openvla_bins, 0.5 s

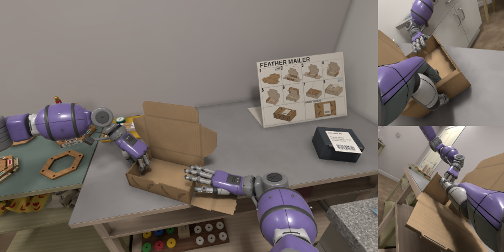R 63 230 665, -48 56 67, -79 -60 -6, 29, tips 56 104 74, 27 143 98, 4 153 102, -19 143 99. L -182 154 721, 8 81 59, -92 -17 35, 5, tips 16 -34 123, 22 -54 123, 6 -54 123, -10 -44 56. Base. Camera 558, -7 -82 -57

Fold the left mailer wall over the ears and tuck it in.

128 128 128 128 128 128 74 128 128 128 128 129 126 128 128 128 128 130 126 126 134 134 126 129 125 0 129 133 131 128 126 129 128 128 127 128 128 128 128 128 128
